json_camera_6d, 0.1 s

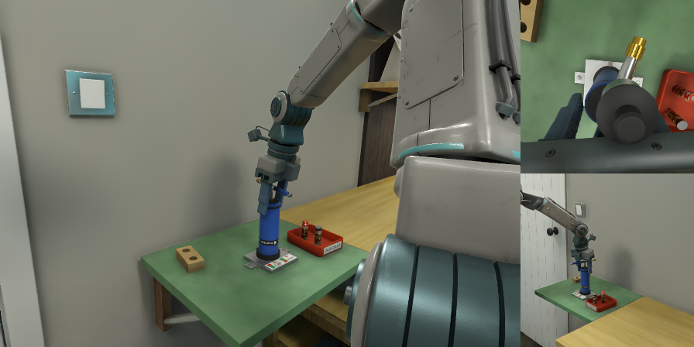R 24 74 693, -18 93 31, 58 -16 80, 56. Base. Camera 1174, 3 -98 -21
{"arm": {"position": [0.024, 0.074, 0.693], "rotation": [-0.792, -0.330, 0.514, 0.582, -0.155, 0.798], "gripper": 0.056}, "base": [0.000, 0.000, 0.000]}

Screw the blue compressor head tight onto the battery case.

{"arm": {"position": [0.024, 0.074, 0.693], "rotation": [-0.795, -0.329, 0.509, 0.576, -0.148, 0.804], "gripper": 0.042}, "base": [0.000, 0.000, 0.000]}
